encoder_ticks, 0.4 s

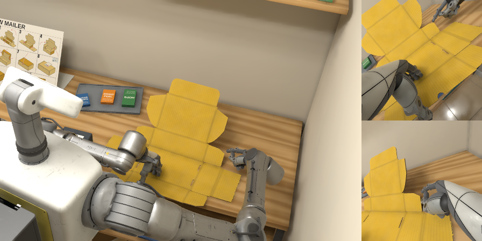R joints 31 43 -25 75 93 -52 22, 700 -272 849, -16 80 -57, 98 6 -19, 0, tips 27 85 102, 31 118 131, 5 44 69, -11 41 63. L joints 45 20 -73 111 24 -93 90, 502 -55 829, -22 -8 -97, -98 1 22, 90, tips 10 3 133, 25 -104 136, 6 -102 134, -11 -105 131. Torso joints 767. Base. Camera -461 -587 2111, 68 30 -67, 45 -89 6
2400,2539,1763,2904,3101,1458,2299,0,27,85,102,31,118,131,5,44,69,-11,41,63,2557,2278,1221,3306,2319,989,3075,90,10,3,133,25,-104,136,6,-102,134,-11,-105,131,767,0,0,2048

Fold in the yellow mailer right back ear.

2416,2549,1732,2899,3071,1430,2317,0,27,85,102,31,118,131,6,44,69,-11,41,63,2550,2277,1228,3286,2353,1009,3061,100,10,3,134,24,-105,136,8,-122,135,-11,-105,131,766,0,0,2048
